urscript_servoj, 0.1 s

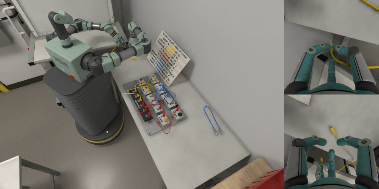R joints 92 27 -94 88 -121 105 54, 546 -130 94, 0 0 -100, -89 45 0, 29, tips 0 -23 133, 20 11 133, -19 11 133. L joints 76 30 -83 96 -131 72 -123, 586 38 51, 32 -40 -86, -94 -21 -26, 6, tips 0 10 145, 10 -6 145, -10 -6 145. Torso joints 326. Base. Camera -372 -865 1044, 47 33 -82, 58 -82 0
servoj([1.6067, 0.4723, -1.6455, 1.5317, -2.1173, 1.8355, 0.9494]) # right
rq_move(202) # right
set_thumb([0.000, -0.023, 0.133]) # right
set_index([0.020, 0.011, 0.133]) # right
set_middle([-0.019, 0.011, 0.133]) # right
servoj([1.3181, 0.5207, -1.4506, 1.6795, -2.2918, 1.2570, -2.1499]) # left
rq_move(244) # left
set_thumb([0.000, 0.010, 0.145]) # left
set_index([0.010, -0.006, 0.145]) # left
set_middle([-0.010, -0.006, 0.145]) # left
set_torso([0.326])
set_base([0.000, 0.000, 0.0000])

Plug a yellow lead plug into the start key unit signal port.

servoj([1.5021, 0.4679, -1.6628, 1.5034, -2.1619, 1.7401, 0.9568]) # right
set_index([0.020, 0.012, 0.133]) # right
servoj([1.3187, 0.5219, -1.4504, 1.6807, -2.2911, 1.2575, -2.1502]) # left
rq_move(247) # left
set_thumb([0.000, -0.005, 0.136]) # left
set_index([-0.011, 0.006, 0.130]) # left
set_middle([0.011, 0.006, 0.129]) # left
set_base([0.000, 0.000, 0.0002])
